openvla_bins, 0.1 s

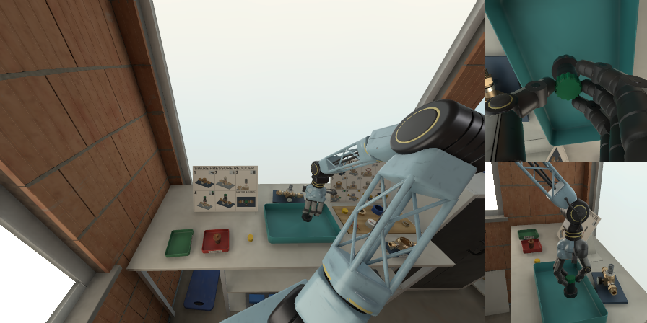R 382 267 920, 0 84 55, -25 53 -81, 35, tips 0 -27 175, 30 21 177, 0 31 179, -30 21 177. Camera 857, 0 -84 -55

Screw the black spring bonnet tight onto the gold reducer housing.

125 112 128 128 127 127 34 128 127 127 128 129 128 128 129 128 128 129 128
